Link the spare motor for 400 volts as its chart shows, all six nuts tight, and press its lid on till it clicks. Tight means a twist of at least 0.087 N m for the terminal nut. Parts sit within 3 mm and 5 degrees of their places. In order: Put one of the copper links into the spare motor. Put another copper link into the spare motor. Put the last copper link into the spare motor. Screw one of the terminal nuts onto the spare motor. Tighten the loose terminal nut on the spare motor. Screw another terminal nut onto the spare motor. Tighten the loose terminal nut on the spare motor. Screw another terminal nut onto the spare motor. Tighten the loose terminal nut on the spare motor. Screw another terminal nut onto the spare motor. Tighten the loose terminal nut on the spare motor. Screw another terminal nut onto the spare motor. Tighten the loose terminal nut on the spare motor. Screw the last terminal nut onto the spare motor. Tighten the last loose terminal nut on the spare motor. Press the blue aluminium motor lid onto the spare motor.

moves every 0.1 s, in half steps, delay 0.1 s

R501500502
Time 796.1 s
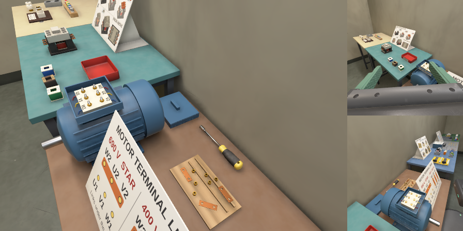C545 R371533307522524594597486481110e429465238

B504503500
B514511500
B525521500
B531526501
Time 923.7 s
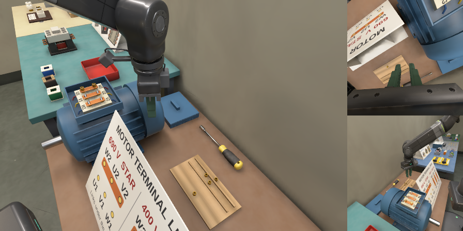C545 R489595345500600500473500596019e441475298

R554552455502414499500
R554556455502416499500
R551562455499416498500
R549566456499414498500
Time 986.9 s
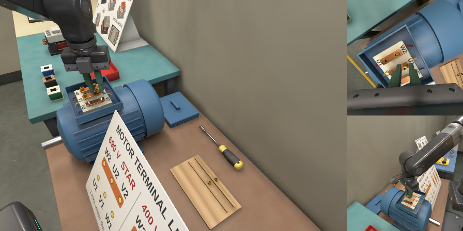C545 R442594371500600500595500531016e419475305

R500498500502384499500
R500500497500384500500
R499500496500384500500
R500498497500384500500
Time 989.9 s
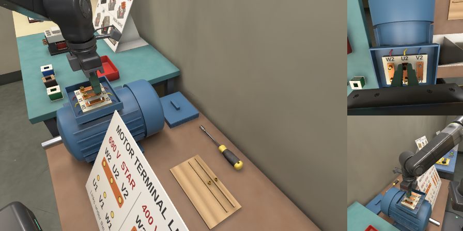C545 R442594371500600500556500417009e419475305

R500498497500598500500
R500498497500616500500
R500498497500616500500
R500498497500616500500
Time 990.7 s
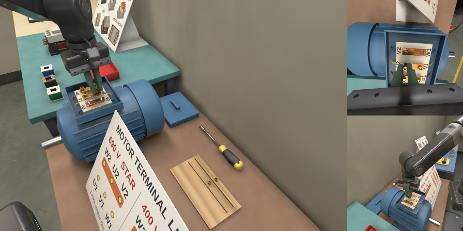C545 R442594371500600500412500452009e419475305

R500498497500618500500
R500498497501616502500
R500498497501616502500
R500498497500618500500
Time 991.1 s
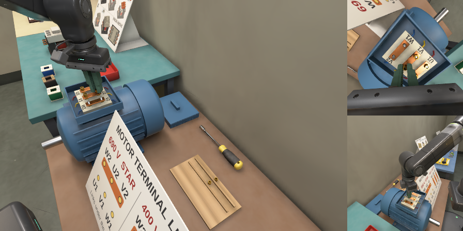C545 R442594371500600500407500537009e419475305

R500498497500618500500
R500498497500618500500
R500500497501618502500
R500498497501616502500
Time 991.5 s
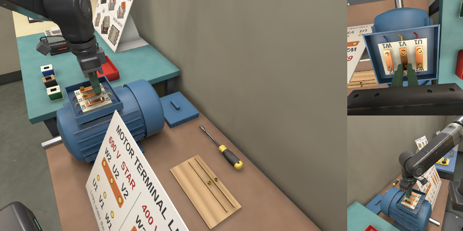C545 R442595371500600500469500595009e419475305

R500498497500616500500
R500498497500618500500
R500498497500618500500
R500498497500618500500
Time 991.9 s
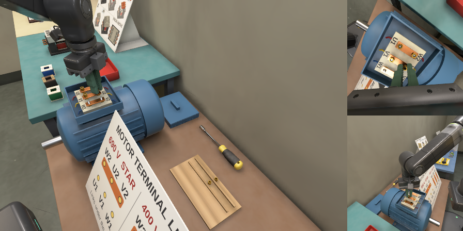C545 R442595371500600500553500585009e419475305

R500498497500618500500
R500498497500618500500
R500498497500610500510
R500498497500568500507
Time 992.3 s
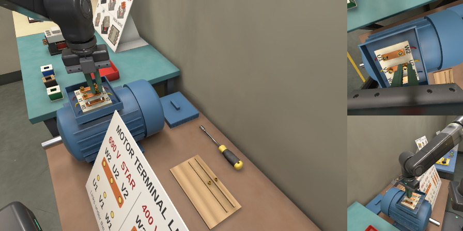C545 R442595371500600500599500515009e419475306

R500498497502524499500
hold
R500500497500492500500
R500500497500452500500
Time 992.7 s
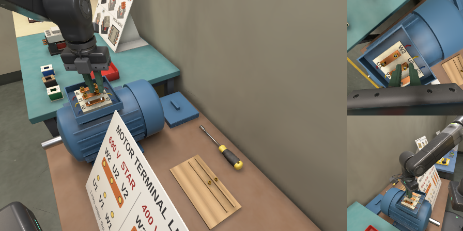C545 R442595371500600500600500507016e419475305

R499498498500408500500
R499498498500386500500
R500498497500382500500
R502498499500384500500
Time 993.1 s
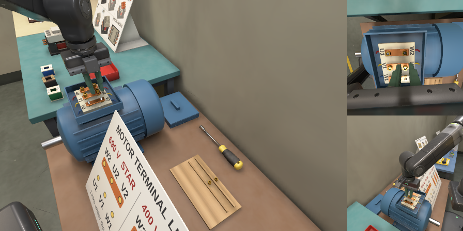C545 R442595371500600500567500574016e419475305

R500498497500384500500
R500500497500382500500
R500500497500382500500
R500498497500384500500
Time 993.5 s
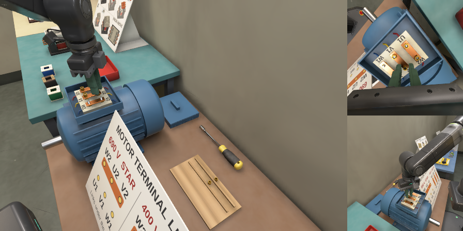C545 R442595371500600500487500599016e419475305

R500498497500384500500
R500498497500382500500
R500500497500382500500
R500498500500384500500
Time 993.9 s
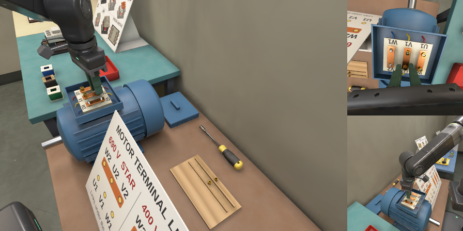C545 R442595371500600500415500553016e419475305

R500498500500384500500
R500498497500382500500
R500500497500382500500
R500500497502384499500
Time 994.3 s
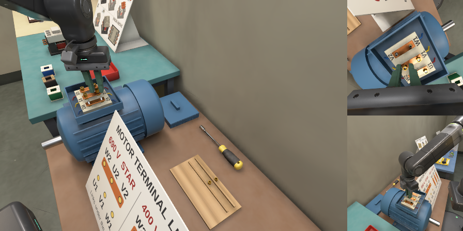C545 R442595371500600499405500469016e419475306

R500498497502384499500
R500498497500382500500
R500498497500382500500
R500498497500384500500
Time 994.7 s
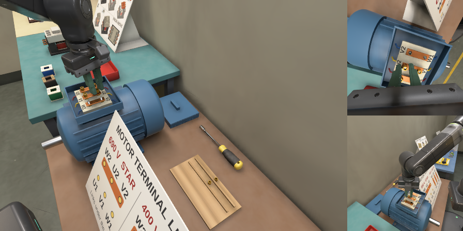C545 R442595371500600500462500407016e419475305

R500498497500384500500
R499500498500382500500
R499500498502390499484
R500498497502432499500
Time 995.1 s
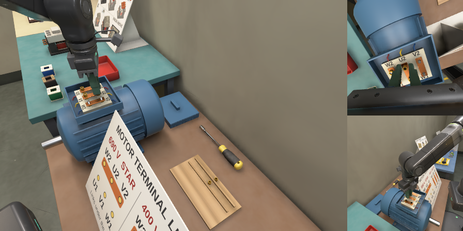C545 R442595371500600500545500411016e419475306

R500498497500476500500
hold
hold
hold
R500498497500508500500
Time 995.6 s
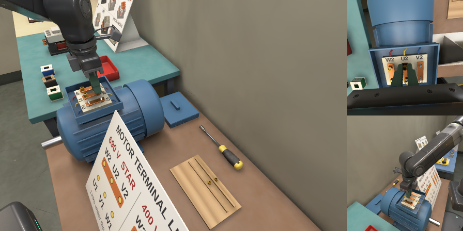C545 R442595371500600500554500416009e419475305

R500498497500548500500
R500498497500592500500
R500498497500614500500
R500498497500618500500
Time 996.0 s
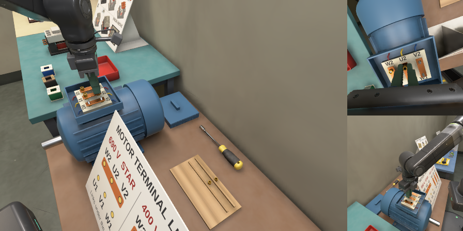C545 R442595371500600500511500401009e419475305

R500498497500616500500
R500498497500616500500
R500498497500618500500
R500498497500618500500
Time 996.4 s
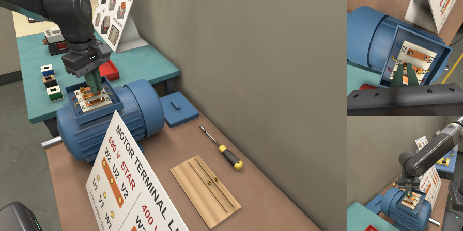C545 R442595371500600500431500428009e419475306

R500498497500618500500
R500498497500618500500
R500498497500618500500
R500500497500616500500
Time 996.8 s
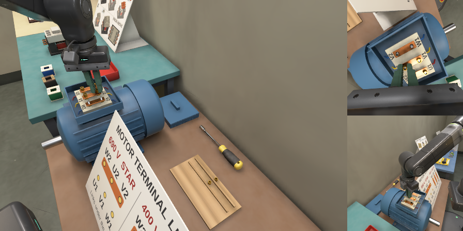C545 R442595371500600499400500507009e419475306

R500498497500616500500
R500498497500618500500
R500498497500618500500
R500498497502618499500
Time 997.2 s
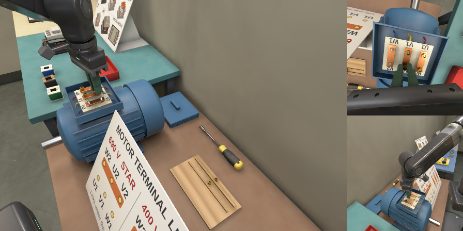C545 R442595371500600499433500574009e419475306

R500500497502618499500
R500500497500618500500
R500498497501616502500
R500498497501616502500
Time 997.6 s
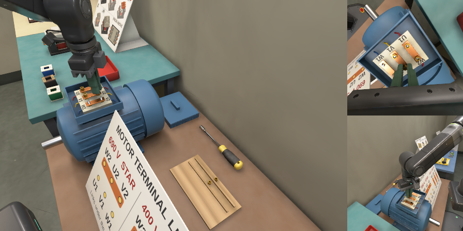C545 R442595371500600500525500597009e419475305

R500498497500618500500
R500498497500618500500
R500498497500618500500
R500498497500610500500
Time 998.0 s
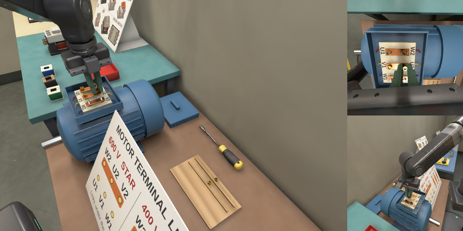C545 R442595371500600500590500543009e419475305

R500498497500568500500
R500498497500524500500
R500498497500504500500
hold
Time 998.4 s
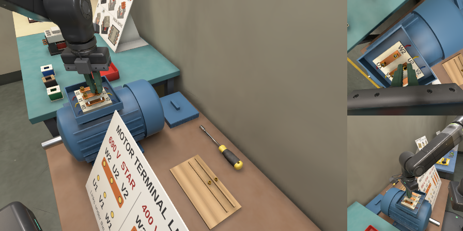C545 R442595371500600500600500503009e419475305

R500498497500500500510
R500498497500500500507
hold
hold
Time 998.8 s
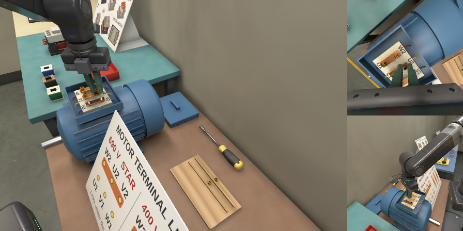C545 R442595371500600500600500503017e419475305

R502500499500492500500
R500500500500452500500
R499498498500408500500
R500498497500386500500
